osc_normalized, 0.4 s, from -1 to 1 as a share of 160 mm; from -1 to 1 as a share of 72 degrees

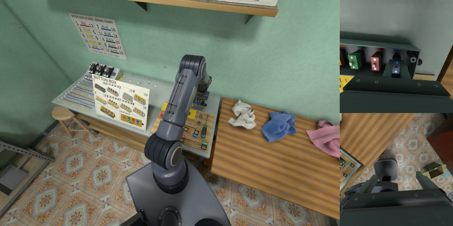R 375 -240 1176, 0 0 -100, 0 -100 0, 110. L 505 479 818, 0 0 -100, 64 -77 0, 19. Base. Head 60 55. Camera 9 63 1558, 29 49 -82, 86 -50 0

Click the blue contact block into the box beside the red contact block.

[-0.001, -0.002, 0.000, 0.000, 0.000, 0.000, -1.00, 0.010, 0.002, 0.003, 0.000, 0.000, 0.000, 1.00, 0.000, 0.000, 0.000, 0.000, 0.000]
